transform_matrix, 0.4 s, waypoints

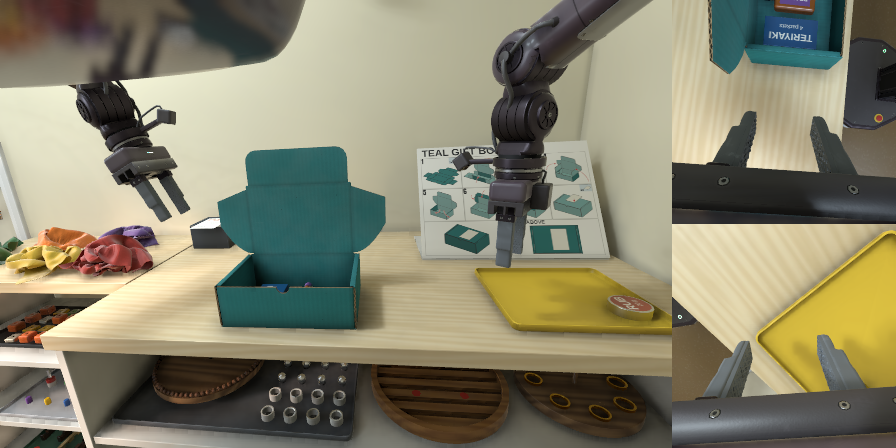R 455 -361 111, 0 0 -100, 83 -56 0, 60. L 473 230 191, 1 -43 -90, -100 -2 0, 50. Base. Camera -59 -157 304, 95 14 -26, 13 -99 -5
right matrix: 0.559 0.829 0.001 0.455 0.829 -0.559 0.002 -0.361 0.002 0.000 -1.000 0.111; gripper: 0.060
left matrix: 0.016 -1.000 0.005 0.473 -0.905 -0.017 -0.426 0.230 0.426 0.002 -0.905 0.191; gripper: 0.050
base: 0.000 0.000 0.000

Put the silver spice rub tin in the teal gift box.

right matrix: 0.099 0.995 0.000 0.461 0.995 -0.099 -0.006 -0.525 -0.006 0.000 -1.000 0.109
left matrix: 0.016 -1.000 0.005 0.473 -0.905 -0.017 -0.425 0.229 0.425 0.003 -0.905 0.191
